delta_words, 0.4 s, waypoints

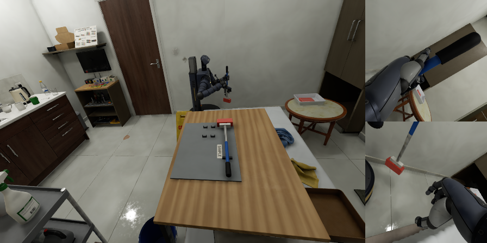R 463 915 2089, 7 99 7, 69 -10 72, 41, tips 15 8 124, 15 85 125, 7 43 74, -10 40 66, -21 39 60. L 567 778 2371, 66 -28 -70, -70 11 -71, 0, tips 64 -97 78, 22 -39 61, 6 -39 52, -12 -37 47, -28 -35 52. Base. Camera 1583, -7 51 86, 99 14 0

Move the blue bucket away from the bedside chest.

R right 0 tipaway 0 open 1t500500500i500500500m500500498r500501500l501500499 L near 1 tipaway 0t500501501i500498497m500495500r500497499l500498497 B495500500
